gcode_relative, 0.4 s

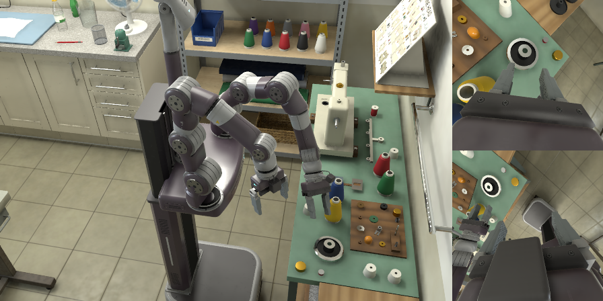R 298 -249 331, 13 -3 -99, -70 -71 -7, 94. L 462 -91 122, 27 -59 -76, -83 -54 12, 52. Base. Camera 399 -1201 1418, -18 72 -67, 98 20 -4

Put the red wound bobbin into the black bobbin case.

T1 G91 G1 X0.2 Y-0.3 Z-0.1
T2 G91 G1 X13.0 Y-89.9 Z-27.1 A-0.8 B-4.5 C-9.7 S51.6
